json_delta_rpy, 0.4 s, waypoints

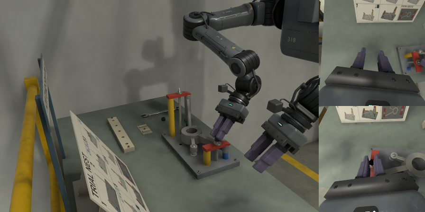R 468 16 126, 72 19 -67, 26 -97 0, 16. L 510 246 179, 65 -17 -74, -25 -97 -1, 37. Camera 919 677 587, -32 -86 -40, -92 38 -6

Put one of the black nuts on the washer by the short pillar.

{"right": {"position": {"x": 0.0, "y": 0.0, "z": -5.1}, "grip": 0.31}}
